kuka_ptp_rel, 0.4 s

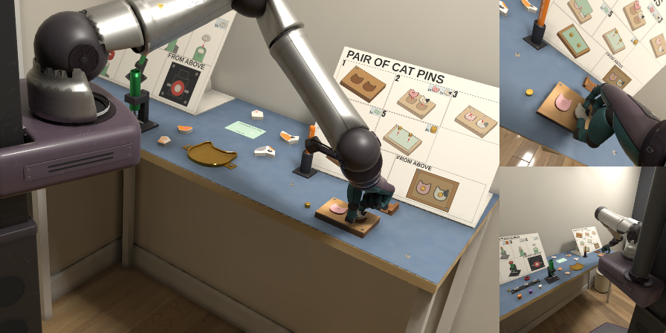R joints 5 76 -50 87 -67 -66 60, 558 -253 19, 3 1 -100, 96 29 3, 12, tips 17 28 107, 17 65 108, 6 45 63, -10 42 56, -22 41 51. Torso joints 756. Base. Camera -332 -904 675, 59 66 -47, 78 -61 11

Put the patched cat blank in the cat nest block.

PTP_REL {A1 2.80, A2 1.25, A3 0.30, A4 -4.48, A5 -4.04, A6 -3.78, A7 3.29}
GRIP(0.0)
